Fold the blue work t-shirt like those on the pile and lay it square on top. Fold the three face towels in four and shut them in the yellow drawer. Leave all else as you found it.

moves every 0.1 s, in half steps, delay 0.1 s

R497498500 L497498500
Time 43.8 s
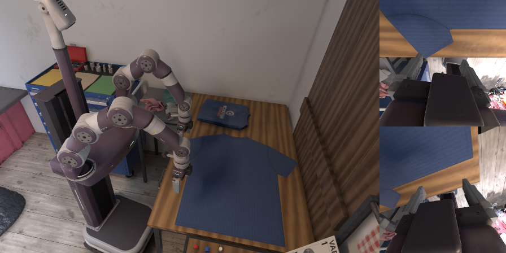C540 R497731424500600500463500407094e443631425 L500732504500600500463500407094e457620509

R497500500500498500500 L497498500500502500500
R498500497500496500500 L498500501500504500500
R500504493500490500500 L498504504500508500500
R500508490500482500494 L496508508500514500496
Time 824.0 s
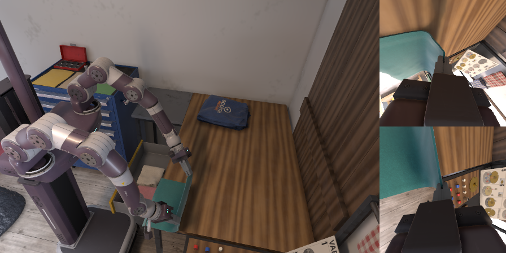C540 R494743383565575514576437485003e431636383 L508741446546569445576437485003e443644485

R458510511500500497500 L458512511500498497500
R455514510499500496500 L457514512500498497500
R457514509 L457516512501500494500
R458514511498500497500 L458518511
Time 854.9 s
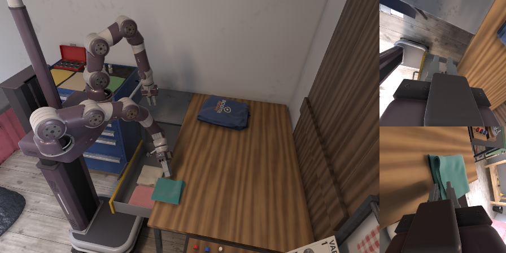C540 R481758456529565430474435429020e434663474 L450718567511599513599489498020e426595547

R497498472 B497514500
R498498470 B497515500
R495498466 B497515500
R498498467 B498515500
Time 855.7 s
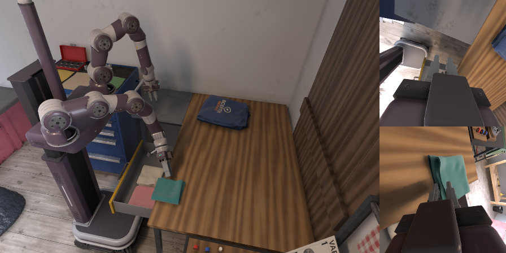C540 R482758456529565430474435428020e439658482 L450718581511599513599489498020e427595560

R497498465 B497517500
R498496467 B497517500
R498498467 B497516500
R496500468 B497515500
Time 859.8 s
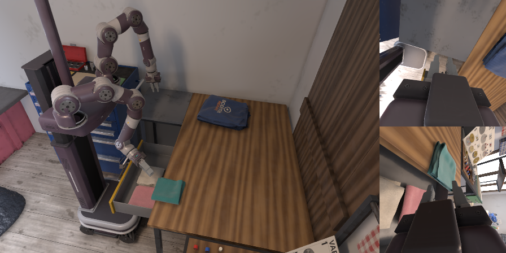C540 R458756456573540445514412454046e437669500 L450718607511599513599489498020e427595587

R493516470483468500505
R496516468483468500500
R501518467483468497504
R505518469483468497500
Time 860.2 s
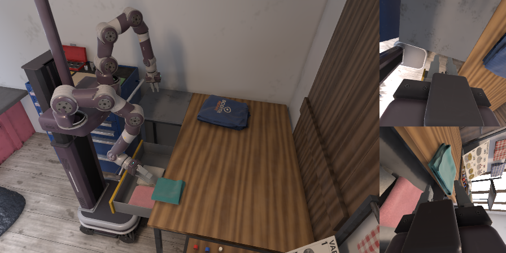C540 R457760450585534459523407471055e438680480 L450718607511599513599489498020e427595587

R506514471484468499500
R505510476484472499500
R504506482487478499503
R503504488492484499500
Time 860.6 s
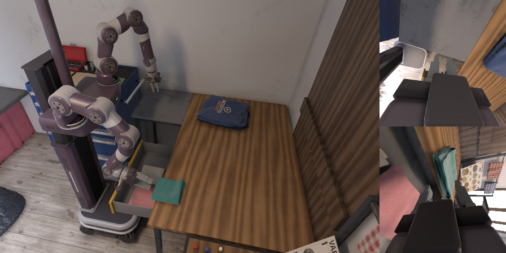C540 R458763444593529476527404488059e434686451 L450718607511599513599489498020e427595587

R504502492494490499500
hold
hold
hold
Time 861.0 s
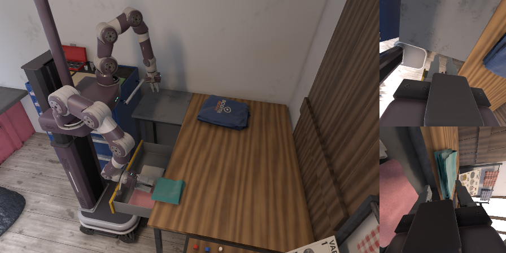C540 R459764443594527482527404495062e431687442 L450718607511599513599489498020e427595587

R500498497
R503500498
R506500498
R510498497
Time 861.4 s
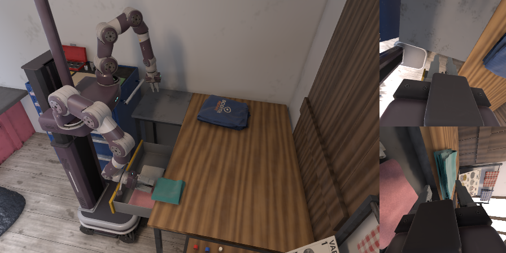C540 R460764442594527482527404495062e431687442 L450718607511599513599489498020e427595587

R515498497
R519498496
R521498495
R521498495500500500497
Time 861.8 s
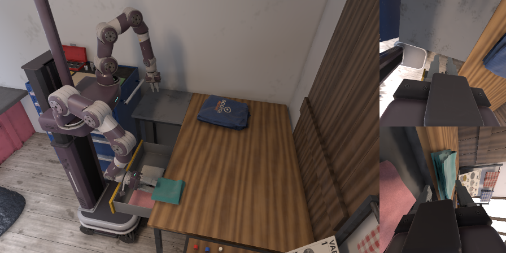C540 R464764442594527482527404495062e433686443 L450718607511599513599489498020e427595587

R521496495
R519496496500500500493
R512490496
R503484498500500500490
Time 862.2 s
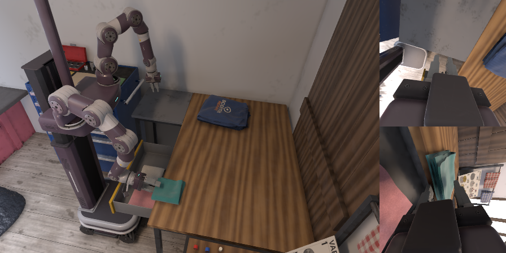C540 R469764441595527482527404495053e435684443 L450718607511599513599489498020e427595587

R500480500
R502478499500500500494
R506486498
R508496497
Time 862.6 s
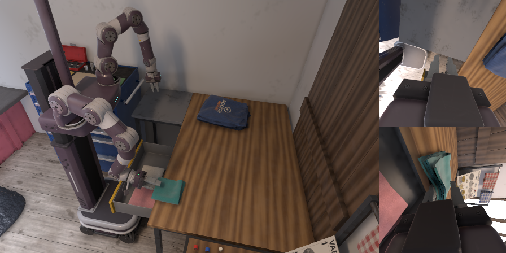C540 R470760440594528482527404495038e436680443 L450718607511599513599489498020e427595587

R506502498
R504504499
hold
hold
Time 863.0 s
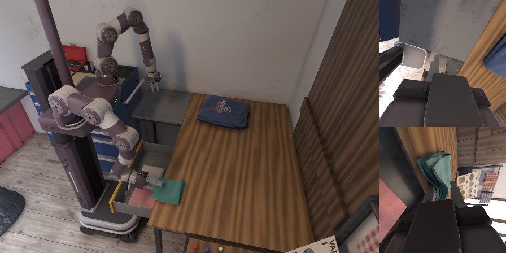C540 R471760440594527482527404495038e437680444 L450718607511599513599489498020e427595587

hold
R497502500500500500491
R494504499500500500483
R494506499
R496506501
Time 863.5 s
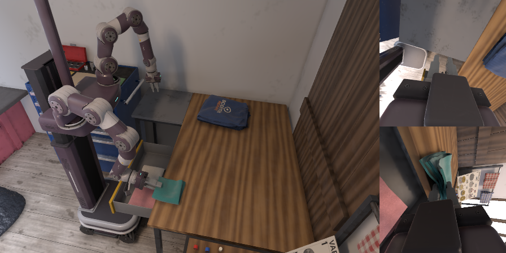C540 R471761440594527482527404495021e436681443 L450718607511599513599489498020e427595587

R496504501
hold
hold
hold
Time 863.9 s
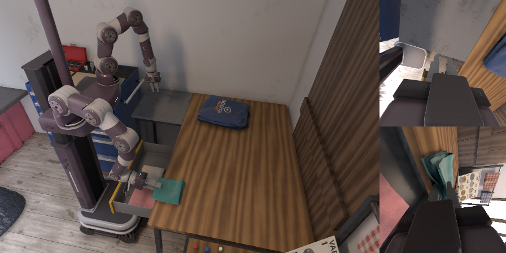C540 R470762440594528482527404495021e436682444 L450718607511599513599489498020e427595587

R499498498502500499490
R499498498502500499490
R498498501500500500494
R498498501500500500494
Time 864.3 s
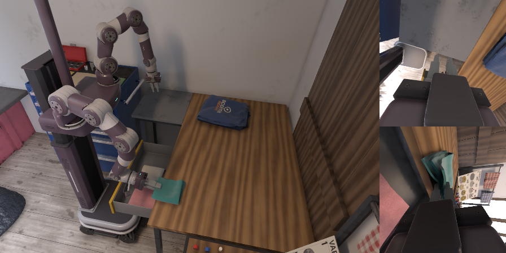C540 R471762440594527482527404494013e436682443 L450718607511599513599489498020e427595587

R497498500500500500495
R499498498500500500495
R499498498500500500495
hold
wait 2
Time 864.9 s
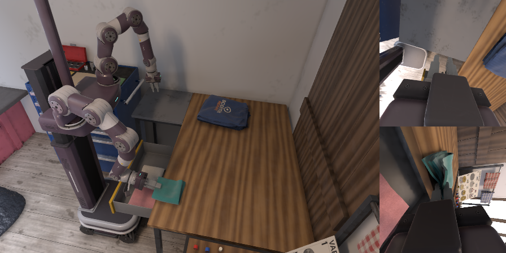C540 R471762440594528482527404495010e436682443 L450718607511599513599489498020e427595587

hold
R500494500502500503500
R502486499502498506500
R506474498504498512500
R510464497507498517500
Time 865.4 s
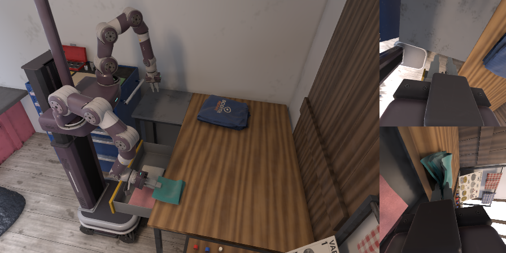C540 R471760440593531483531405494010e437679443 L450718607511599513599489498020e427595587

R510454500512498523500
R505444504516498528500
R499436508522500526500
R494434512525502524500
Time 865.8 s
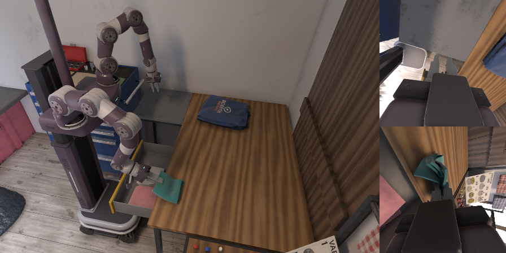C540 R473749441586549488547413485009e442659441 L450718607511599513599489498020e427595587

R489438515526502523500
R484444519529502523500
R483464520531502522500
R483482520530504520500
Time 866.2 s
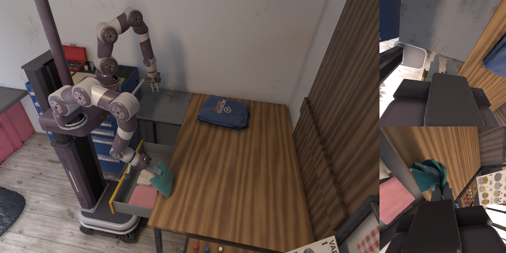C540 R470737444576565497560427468009e442635440 L450718607511599513599489498020e427595587

R483494520529508519500
R484500522530510518500
R480502524532510516500
R479500525532510516500
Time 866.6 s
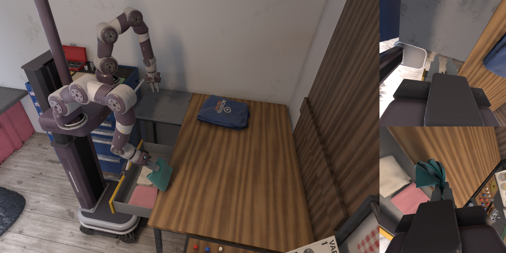C540 R466736449567574508567445450009e440626439 L450718607511599513599489498020e427595587

R479500525530512518500
R477500526530512518500
R478500528530512518500
R480500530532510516500
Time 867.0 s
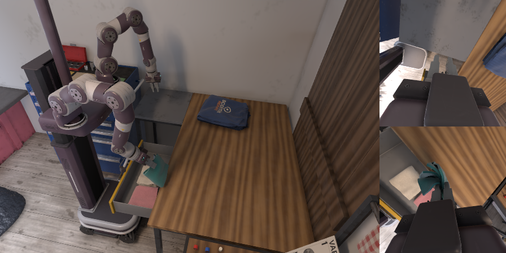C540 R462736455558579520567468433009e439623439 L450718607511599513599489498020e427595587

R480500530531510515500
R481500529529512516500
R482500530530512518500
R484500532530512518500
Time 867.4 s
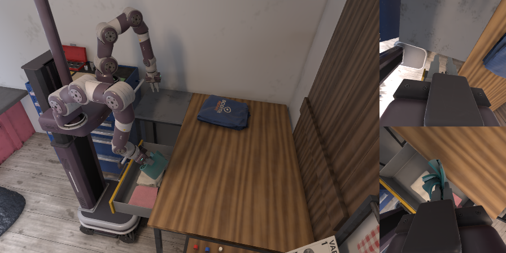C540 R458737462550580533563492423009e439623438 L450718607511599513599489498020e427595587

R485500531524514520500
R488502531521516522500
R486506532520516525500
R488508534520516525500
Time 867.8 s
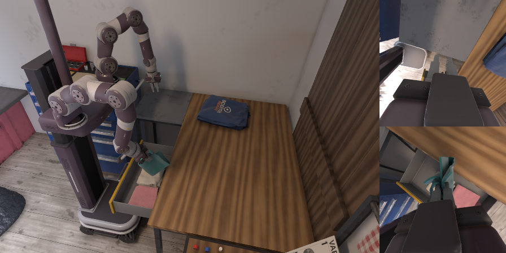C540 R455737469542581542553515417009e441623440 L450718607511599513599489498020e427595587

R489508535519518526500
R490510537519518526500
R494512539519516523500
R492512540519518523500
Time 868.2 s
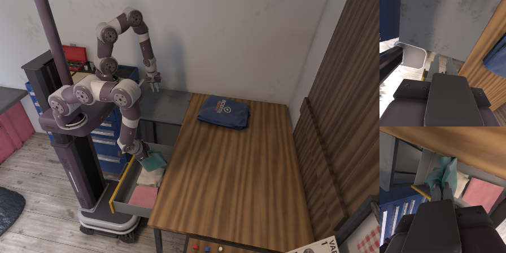C540 R453740477532582548537536414009e443624445 L450718607511599513599489498020e427595587

R495512541519518526500
R496514542519518526500
R498516541518518524500
R500518544519518526500
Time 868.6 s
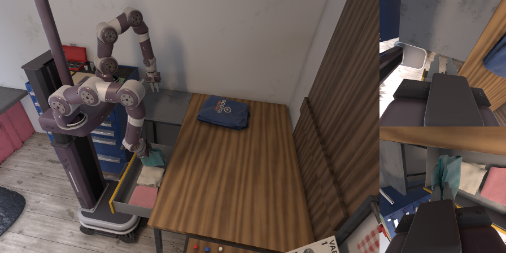C540 R453743486523580555517553417009e447628452 L450718607511599513599489498020e427595587

R503524548519516526500
R505526548518516524500
R505524544515516521500
R503520535512512516500
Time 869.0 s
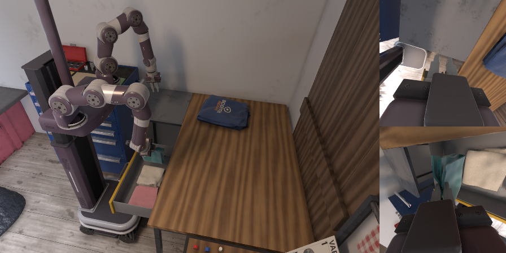C540 R454749497515576563495564423009e450636459 L450718607511599513599489498020e427595587

R502514523508508511500
R501508512505506506500
R501502504
hold
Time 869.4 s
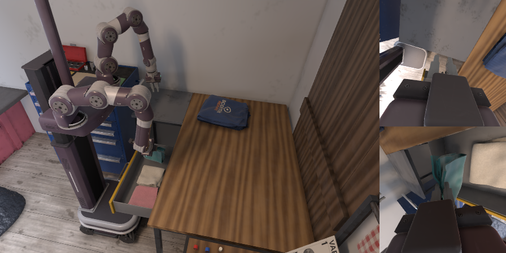C540 R455752502513574566486567427009e451641463 L450718607511599513599489498020e427595587

hold
R496498498501500502500
hold
R499498498
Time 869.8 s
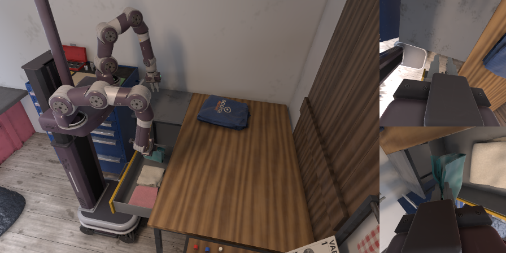C540 R455752502512574566486567427009e451641463 L450718607511599513599489498020e427595587

hold
hold
hold
hold
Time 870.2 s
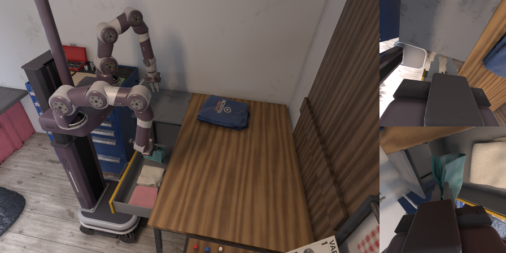C540 R455752502512574566486567427009e451641463 L450718607511599513599489498020e427595587

R497502500
R497508500503502500500
R499514498504502499500
R500520497
R500528497506500498500
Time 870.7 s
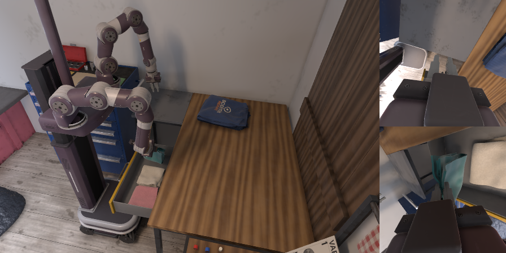C540 R455754502513573567486568428009e451643463 L450718607511599513599489498020e427595587

R500532497508502497500
R500530497506502498500
R500526497506502498500
R500520493507502500500
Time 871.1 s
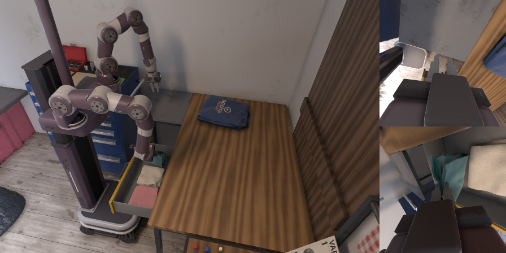C540 R456761502513570570487571431009e451652461 L450718607511599513599489498020e427595587

R498516487507500500500
R495512479506500498500
R492508469506502498500
R490508463506500498500
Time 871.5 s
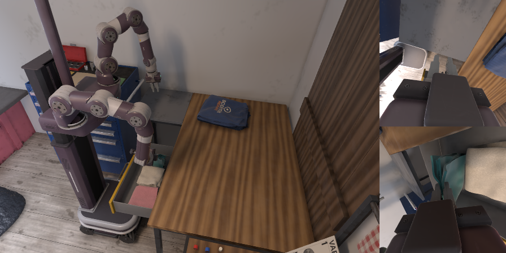C540 R456766499514567573487574434009e450658456 L450718607511599513599489498020e427595587

R490510463506500498500
R490512465
R492512469
R493512470
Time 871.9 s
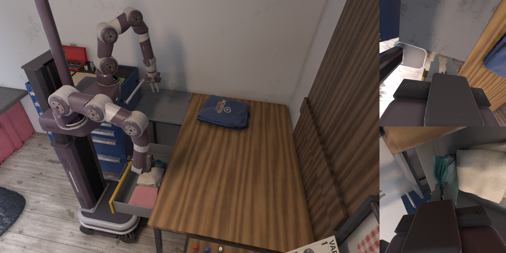C540 R454768491515564575488577437009e447663446 L450718607511599513599489498020e427595587

R492514469
R492514469
R492516471
R494516472
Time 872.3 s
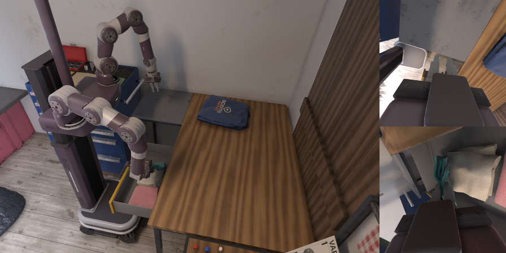C540 R452772484515564575488577437009e445666440 L450718607511599513599489498020e427595587

R492518471
R493520473
R494520475
R494520475
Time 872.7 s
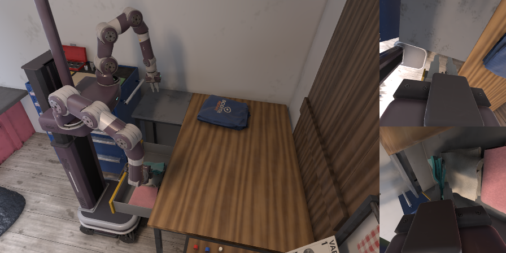C540 R451776478515564575488577437009e441670435 L450718607511599513599489498020e427595587

R494522478503500500500
R494520482
R495516486
R497510490
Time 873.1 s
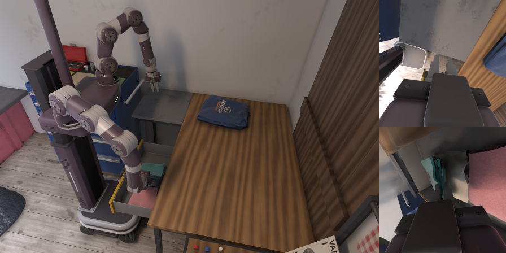C540 R450781473515563576488578438009e437676431 L450718607511599513599489498020e427595587

R496504495502500499500
R499500498
hold
hold
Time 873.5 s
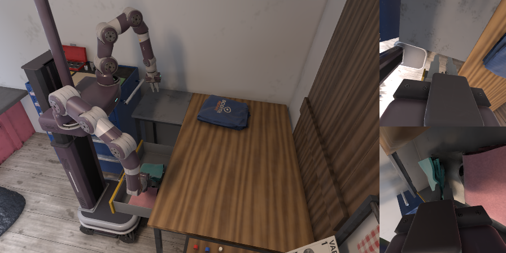C540 R450783472515563576488578438009e436678430 L450718607511599513599489498020e427595587

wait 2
R497500500
R498504501
R498508501
R498510501
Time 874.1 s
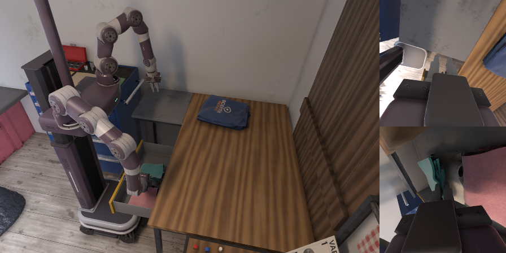C540 R450784472515563576488578438009e436679430 L450718607511599513599489498020e427595587

R498508501
hold
R498500501
hold
hold
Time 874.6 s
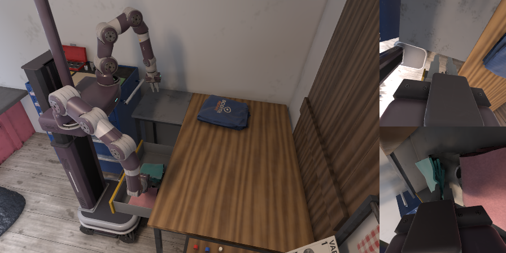C540 R450785472515563576488578438009e435681431 L450718607511599513599489498020e427595587

hold
R500496500500500500504
R500494503500500500510
R501492504500500500504
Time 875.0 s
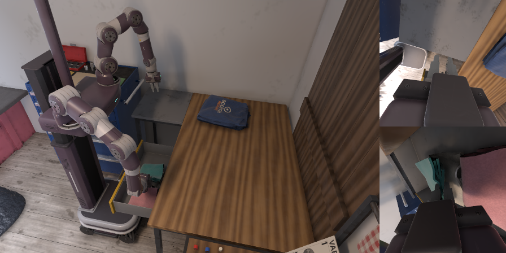C540 R450785472515563576488578438020e436680431 L450718607511599513599489498020e427595587

R501492504500500500508
R499492506
R498494504
hold
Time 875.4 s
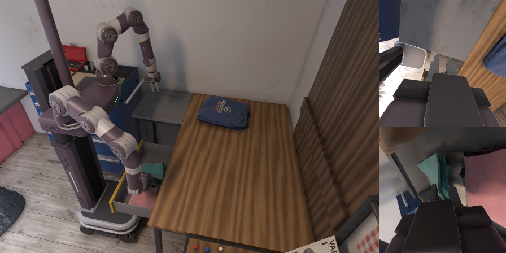C540 R450784473515563576488578438027e437679432 L450718607511599513599489498020e427595587

R499498498
R498496494
R497496492
R496498491
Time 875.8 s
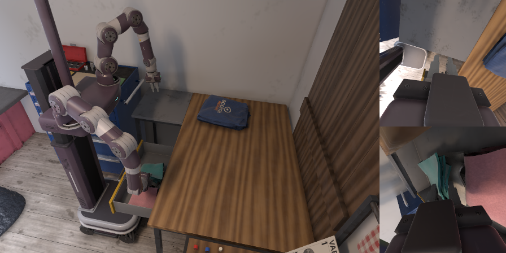C540 R450783473515563576488578438027e437678431 L450718607511599513599489498020e427595587

R497498490
R496496488
R495494484
R494494482
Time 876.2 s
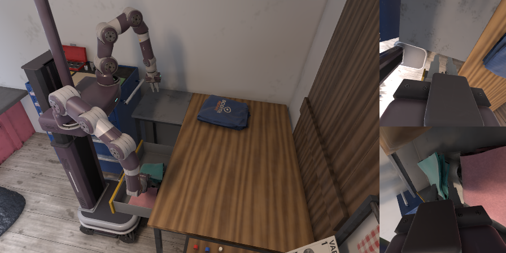C540 R450783470515563576488578438027e436678429 L450718607511599513599489498020e427595587

R494496482
R494496482
R497496485
R497496490
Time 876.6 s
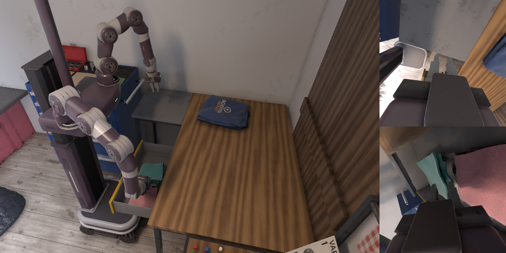C540 R449782466515563576488578438027e434678426 L450718607511599513599489498020e427595587

R498498494
hold
hold
hold
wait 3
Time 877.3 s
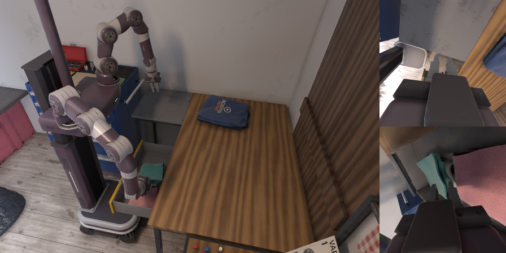C540 R449782465515563576488578438027e433677425 L450718607511599513599489498020e427595587

hold
R497492500497500500500
R496484495496500501500
R496474491491500501500
R496462488487500502500
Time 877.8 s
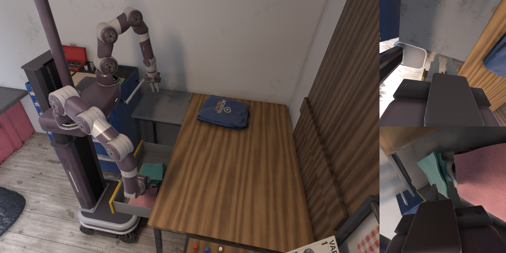C540 R449780464515565574488576436027e434675425 L450718607511599513599489498020e427595587

R496452488482498503500
R496444488477496502500
R497444492472494496500
R496444498469490491500
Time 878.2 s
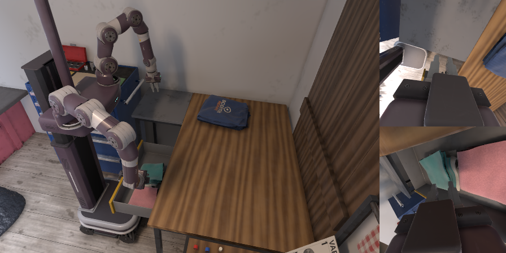C540 R448769461514576563488565425027e438659425 L450718607511599513599489498020e427595587

R496448501469490491500
R497452502470490490500
R495456504469488488500
R494460502469488488500
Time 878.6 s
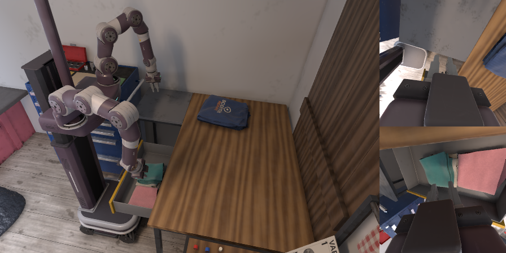C540 R448758461517588544499545411027e442640432 L450718607511599513599489498020e427595587

R494466502470488490500
R496470501471484491500
R496472501471482491500
R494476502472482493500
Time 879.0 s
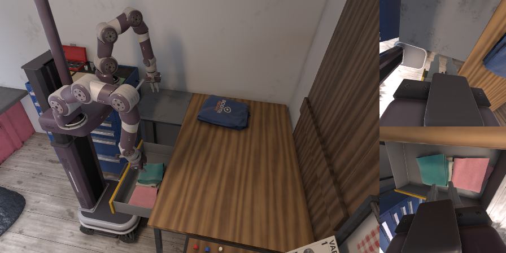C540 R447750462521594526512524404027e442628443 L450718607511599513599489498020e427595587

R494482502476484495500
R496488501481488494500
R496492501488492497500
R498494501493494498500
